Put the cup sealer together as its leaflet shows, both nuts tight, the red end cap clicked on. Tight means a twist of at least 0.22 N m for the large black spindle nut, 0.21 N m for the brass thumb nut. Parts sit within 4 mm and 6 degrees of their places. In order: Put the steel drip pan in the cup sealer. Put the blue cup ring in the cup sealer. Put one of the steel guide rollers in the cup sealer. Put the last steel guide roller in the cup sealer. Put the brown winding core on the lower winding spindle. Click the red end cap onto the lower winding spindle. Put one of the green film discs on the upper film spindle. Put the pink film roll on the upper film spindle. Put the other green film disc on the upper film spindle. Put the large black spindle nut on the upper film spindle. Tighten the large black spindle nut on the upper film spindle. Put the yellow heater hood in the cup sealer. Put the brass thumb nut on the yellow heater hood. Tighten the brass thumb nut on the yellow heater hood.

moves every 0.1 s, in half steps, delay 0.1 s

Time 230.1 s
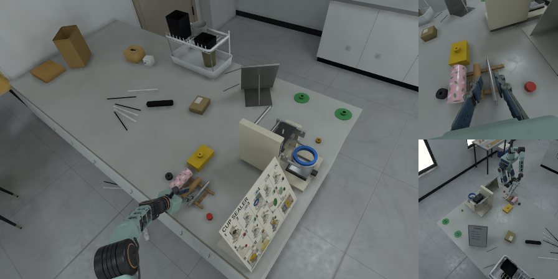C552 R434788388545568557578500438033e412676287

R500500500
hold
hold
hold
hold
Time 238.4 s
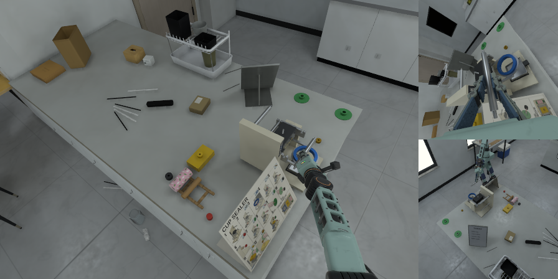C552 R566732396513555583561561450017e544653261

R522548596515500515500
R518548595515498515500
R514548593513498513500
R505554582511500511500
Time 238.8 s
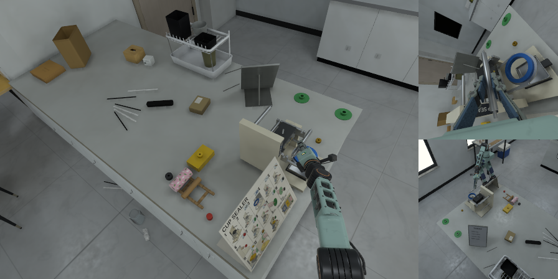C552 R570745419507547588554573457017e548673277

R490558567510500507500
R477550547
R478536529
R489516513
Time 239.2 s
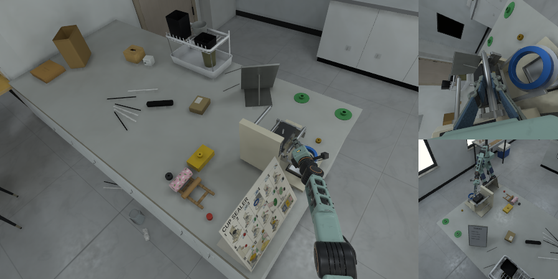C552 R568756430505543590551577461017e553693287

hold
hold
hold
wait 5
R498510502500500502500
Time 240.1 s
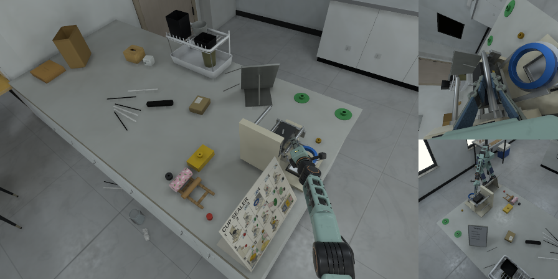C552 R567758432505543590551577461017e553696288

R498522502
R500528502
R498524502
R498522500
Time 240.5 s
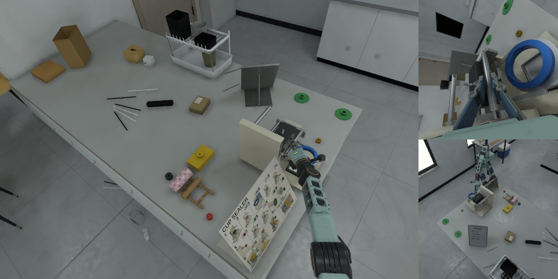C552 R567762432504543590550577461017e552699288

R500518500
R500510500
hold
hold
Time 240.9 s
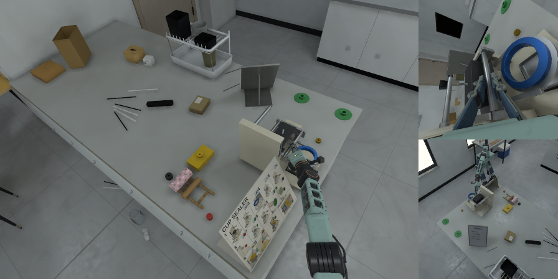C552 R567766432504543590550577461017e550702289

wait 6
R500500502500498500510
R500500502500498500508
R500498500
hold
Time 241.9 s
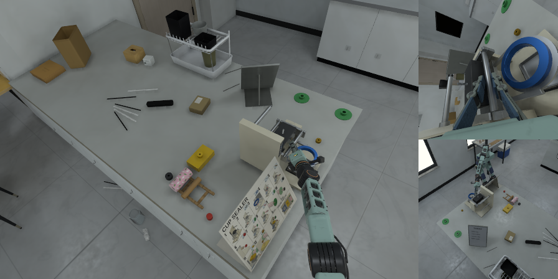C552 R567766432504543590551577461020e551702289

R499494488
R498480470
R495458456
R498444444498502498500
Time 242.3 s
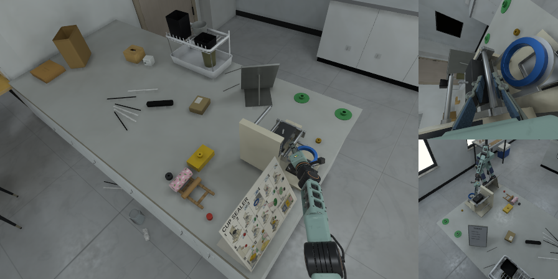C552 R566764429503543590550577462025e546697288

R498436440496502496521
R494422439495502492500
R490412443493502490500
R485408445491500487500
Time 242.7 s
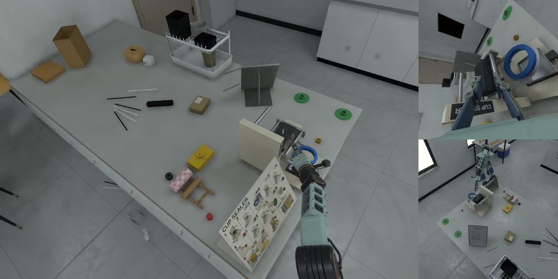C552 R566749417506544590553575460034e538678280

R479412445489500485500
R473416446487502483500
R465432454489502483500
R466454468491502483500
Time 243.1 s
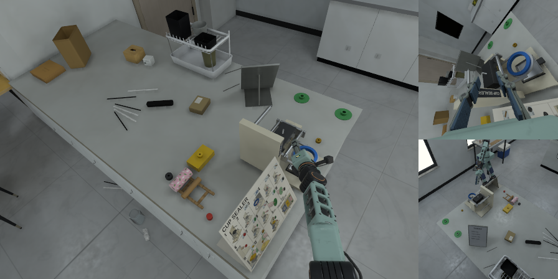C552 R561730405512549586560566454046e540659266

R471482482493500490500
R488494495496500496500
hold
R500500500
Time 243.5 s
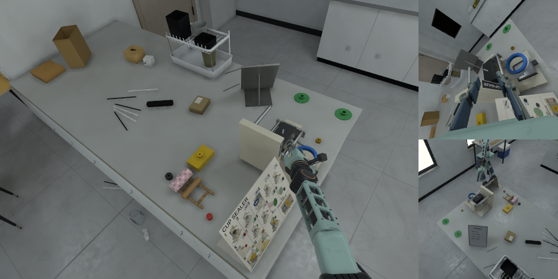C552 R556724400516552584564559451046e542653261

hold
B502501500
B506505500
B512510500
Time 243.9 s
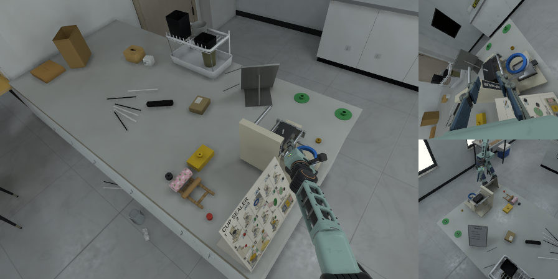C552 R556724400516552584564559451046e542653261

B518515499
B523519499
B529523499
B533527500
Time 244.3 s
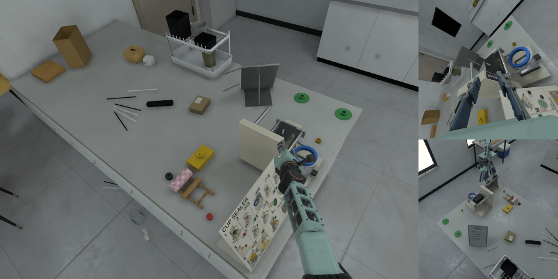C552 R545724400516552584564559451046e533653261

B537530499
B540533499
B543535499
B544536499
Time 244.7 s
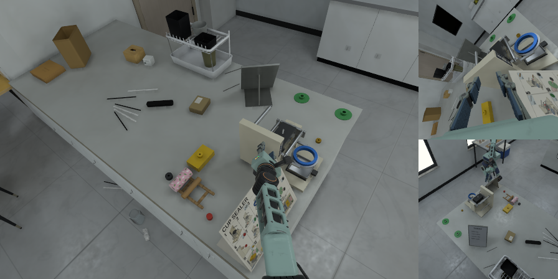C552 R527724400516552584564559451046e512653260

B545536499
B545536499
B543535499
B542534499
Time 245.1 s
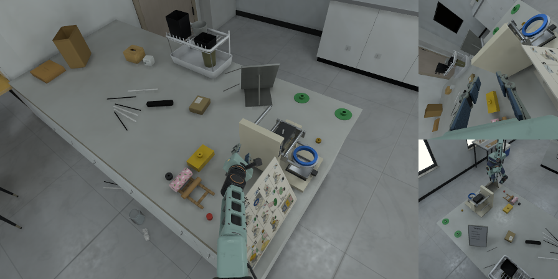C552 R499724400517552584564559451046e487653260

B539532499
B535529499
B531526499
B527522499
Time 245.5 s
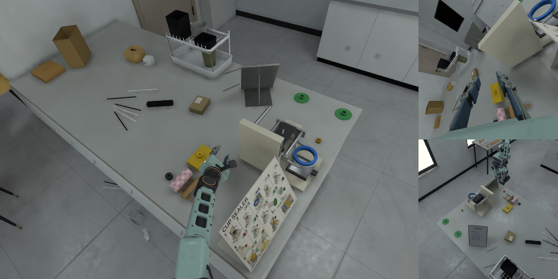C552 R478724399517552584564559450046e465653260

B522518499
B516513500
B510508500
hold
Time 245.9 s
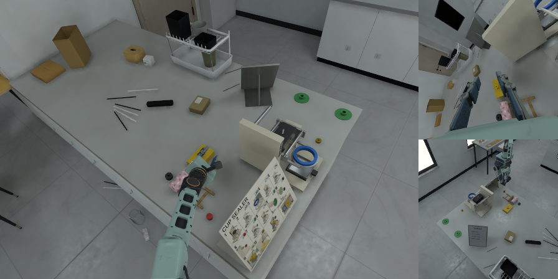C552 R468724399517552584564559450046e452653260

hold
hold
hold
hold
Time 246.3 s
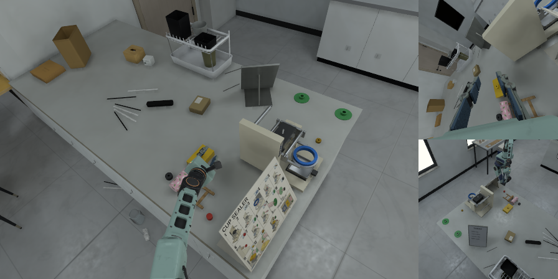C552 R467724399517552584564559450046e451653260

R476512496496500494500
R450528493493500486500
R432552494489502481500
R432574492489502479500
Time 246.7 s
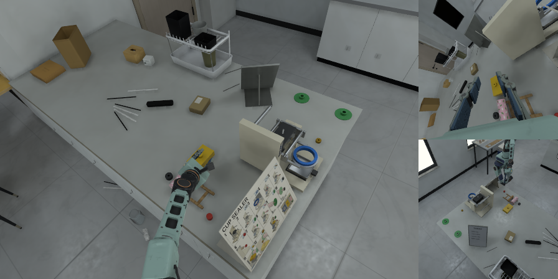C552 R462727399520553582567554449046e447654261

R437584490489502479500
R439586488489502481500
R443588486489502481500
R441592482489502481500
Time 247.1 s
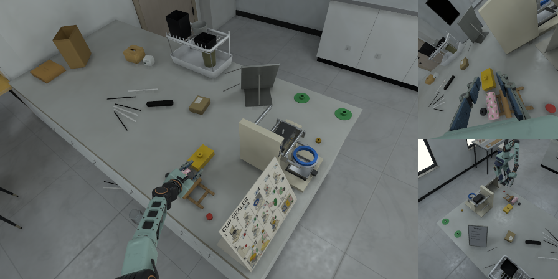C552 R446747396530557576573537443046e433663266

R441590482489502481500
R443588482489502481500
R441588482487502479500
R439586482487502479500
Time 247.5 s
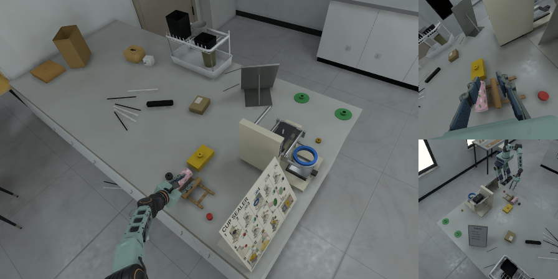C552 R434767392540558571577521440046e421675270

R441584484489502481500
R445578486489500481500
R457562489491500485500
R470542492495500492500
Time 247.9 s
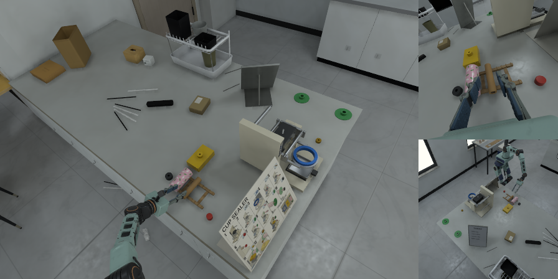C552 R421784389549558565578503438046e413693275

R484520497498500496500
R496506500
hold
hold
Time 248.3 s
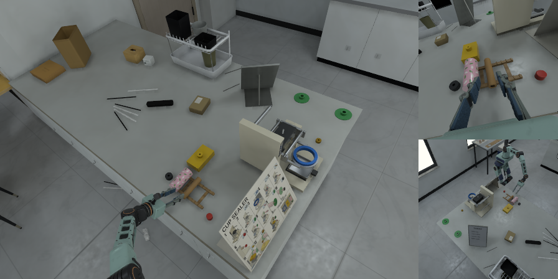C552 R418788388552557564578500437046e410700276

hold
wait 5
R500500502
hold
hold
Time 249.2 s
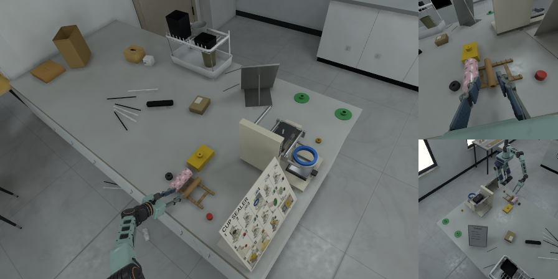C552 R418788388551557564578500437046e410700276

hold
R508524506
R515550515498500500500
R519564521
